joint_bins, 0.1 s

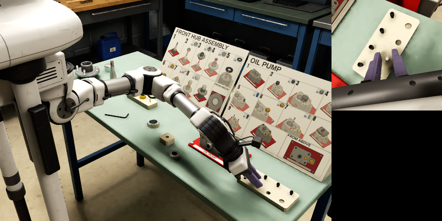R joints -4 82 93 114 134 69 -64, 598 -474 37, 39 -52 -76, -79 -61 0, 22. Torso joints 631. Base. Camera -131 -783 717, 62 59 -51, 69 -72 1

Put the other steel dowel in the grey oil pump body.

128 128 128 128 128 128 128 1 128 128 128 128
